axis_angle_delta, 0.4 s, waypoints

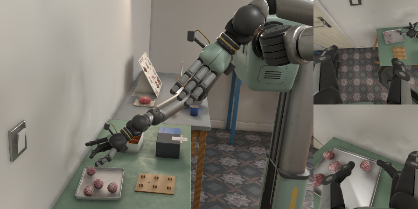R 671 7 72, 75 34 -57, 41 -91 0, 54, tips 0 -37 145, 23 101 131, 0 35 146, -23 101 131. L 379 437 495, 60 -5 -80, -22 -97 -11, 126, tips 0 76 145, 23 -74 147, 0 -74 147, -23 -74 147. Base. Camera 492 1367 754, -4 -95 -31, -100 3 5

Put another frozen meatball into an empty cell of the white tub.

right position: 0.9 0.3 -3.6; rotation: 0.64 0.16 0.75 0.6; gripper: 5.4; thumb: 0.0 0.0 0.0; index: 0.0 0.3 -0.3; middle: 0.0 0.0 0.0; ring: 0.0 0.3 -0.3
left position: 0.0 0.0 0.0
base: 0.0 0.0 0.0
